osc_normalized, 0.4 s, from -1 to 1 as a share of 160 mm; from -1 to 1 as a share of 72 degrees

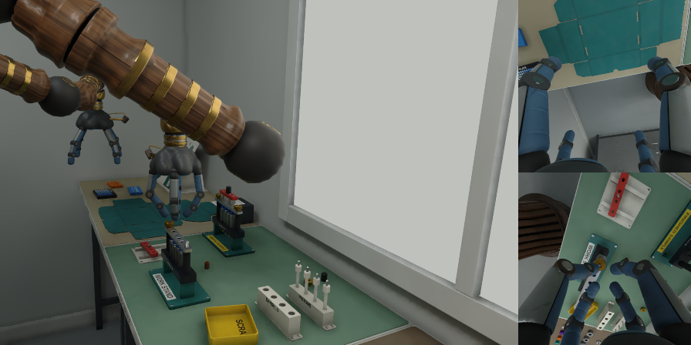R 593 -131 185, 0 -1 -100, 59 -81 1, 36, tips 0 -28 179, 27 0 179, 0 28 179, -27 0 179. L 823 447 239, 0 0 -100, 0 -100 0, 195, tips 0 110 179, 110 0 179, 0 -110 179, -110 0 179. Camera -232 -817 520, 87 46 -20, 47 -88 4

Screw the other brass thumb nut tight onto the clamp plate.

[0.181, -0.428, 0.017, 0.004, -0.002, 0.224, 0.61, 0.000, 0.000, 0.000, 0.000, 0.000, 0.000, 0.000, 0.000, 0.000, 0.000, 0.000, 0.000, 0.000, -0.003, 0.001, 0.000, 0.000, 0.000, -1.00, 0.000, 0.000, 0.000, 0.000, 0.000, 0.000, 0.000, 0.000, 0.000, 0.000, 0.000, 0.000]
